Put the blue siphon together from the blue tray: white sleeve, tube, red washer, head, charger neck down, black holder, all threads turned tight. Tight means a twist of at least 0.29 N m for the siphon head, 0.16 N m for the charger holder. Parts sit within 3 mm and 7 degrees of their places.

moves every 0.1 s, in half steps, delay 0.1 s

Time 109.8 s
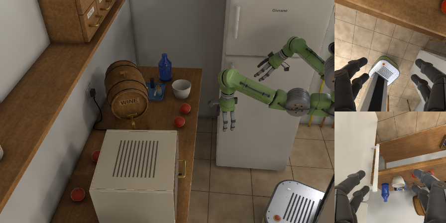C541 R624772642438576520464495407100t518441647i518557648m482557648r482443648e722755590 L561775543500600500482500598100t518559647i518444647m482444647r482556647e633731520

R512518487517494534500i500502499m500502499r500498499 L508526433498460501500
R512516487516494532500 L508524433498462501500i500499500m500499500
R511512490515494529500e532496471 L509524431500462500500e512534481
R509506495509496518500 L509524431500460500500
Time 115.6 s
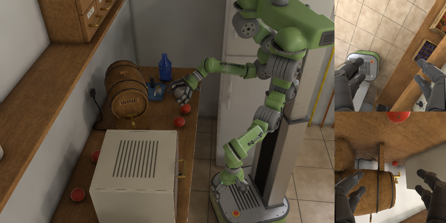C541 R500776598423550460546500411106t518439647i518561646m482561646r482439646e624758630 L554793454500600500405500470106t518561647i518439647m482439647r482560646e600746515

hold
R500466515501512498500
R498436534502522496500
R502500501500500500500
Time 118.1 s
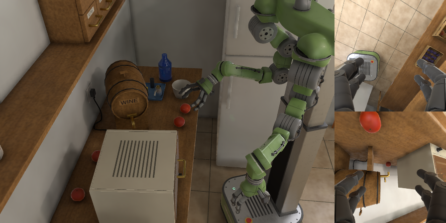C541 R519774585422551462544500410106t518439647i518561646m482561646r482439646e642757617 L573793440500600500405500470106t518561647i518439647m482439647r482560646e618746501

hold
R460514501500506500500
R426524495500512500500
R402530489499516502500
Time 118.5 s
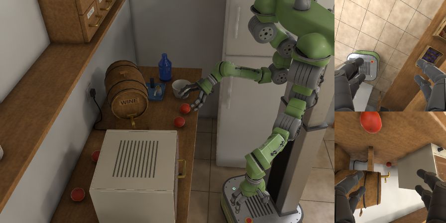C541 R515775586422551463542500409106t518439647i518561646m482561646r482439646e639758617 L572793441500600500405500470106t518561647i518439647m482439647r482560646e618746501

R397532490499520502500
R395532503500522500500
R403532526500524500500
R430526563502526501500
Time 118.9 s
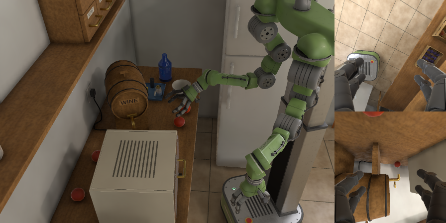C541 R494782584418550473530500405106t518439647i518561646m482561646r482439646e620764616 L573793440500600500405500470106t518561647i518439647m482439647r482560646e618746501

R462518593502528501500
R487510611500528500500
R502508617500526500500
R506508617500524500500
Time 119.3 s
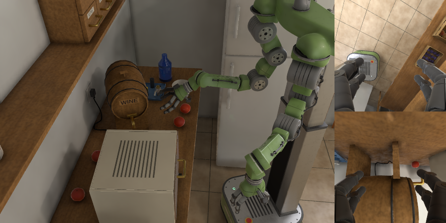C541 R483786601414550489513500401106t518439647i518561646m482561646r482439646e613765614 L572793441500600500405500470106t518561647i518439647m482439647r482560646e618746501

R507506615500524500500
R504506616502524501500
R506506617502524501500
R509508616500524500500
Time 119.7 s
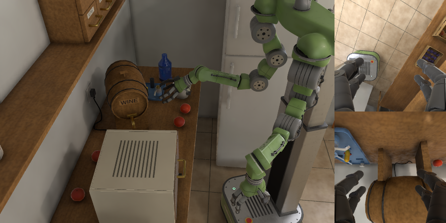C541 R484788625414550503497500400106t518439647i518561646m482561646r482439646e614765613 L573793441500600500405500470106t518561647i518439647m482439647r482560646e618746501

R513506616500526500500
R519504614500526500500
R525504615502524501500
R533506612502524501500
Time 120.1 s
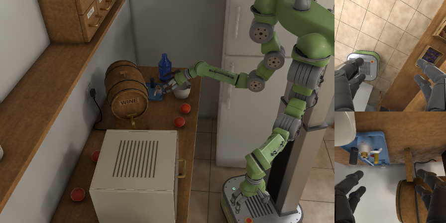C541 R486789649415550517480500402106t518439647i518561646m482561646r482439646e612765613 L573793441500600500405500470106t518561647i518439647m482439647r482560646e618746501

R538504610500524500500
R544504606500524500500
R549504606500524500500
R552504603501524498500
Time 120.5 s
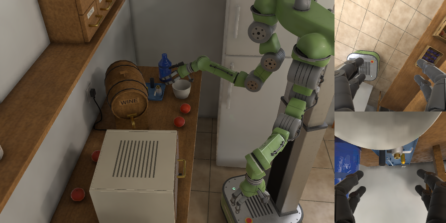C541 R493790672419550530465499406106t518439647i518561646m482561646r482439646e610766613 L572793441500600500405500470106t518561647i518439647m482439647r482560646e618746501

R550504602501524498500
R546504593502522501500
R541502580502520501500
R527502547
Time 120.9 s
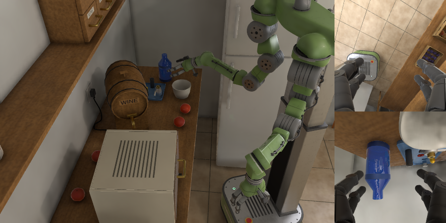C541 R503791693425550543451500413106t518439647i518561646m482561646r482439646e608766615 L573793441500600500405500470106t518561647i518439647m482439647r482560646e618746501

R510498518
hold
hold
hold
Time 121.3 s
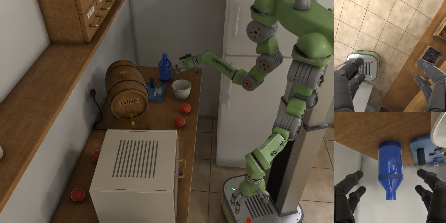C541 R506792699427550547446500416106t518439647i518561646m482561646r482439646e607766616 L572793441500600500405500470106t518561647i518439647m482439647r482560646e618746501

hold
hold
R504500500
hold
R503498499
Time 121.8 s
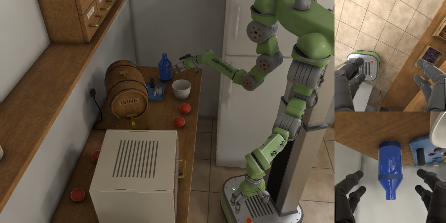C541 R506792699427550547446500416106t518439647i518561646m482561646r482439646e607766616 L572793441500600500405500470106t518561647i518439647m482439647r482560646e618746501

hold
hold
R470518522
R440538541
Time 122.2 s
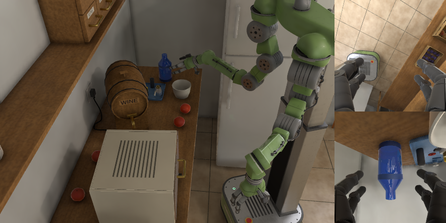C541 R506792699427550547446500416106t518439647i518561646m482561646r482439646e607766616 L573793441500600500405500470106t518561647i518439647m482439647r482560646e618746501

R427546550
R431546546
R440540541
R453532531
